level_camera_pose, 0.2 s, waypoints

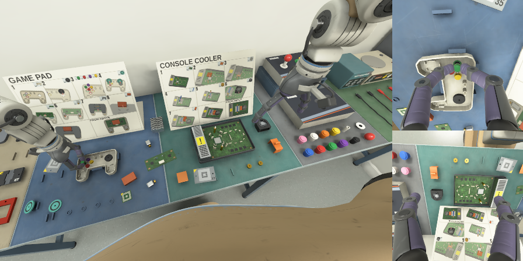R 243 357 292, 0 100 0, -97 0 -25, 126, tips 0 -74 146, 0 74 147. L -459 594 240, 0 100 0, -25 0 97, 8, tips 0 12 146, 0 -13 147. Base. Camera 627, 0 84 55, 100 0 0
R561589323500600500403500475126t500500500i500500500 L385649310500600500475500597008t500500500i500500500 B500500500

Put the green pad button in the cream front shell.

L385650310500600500475500597000t500493497i500510496
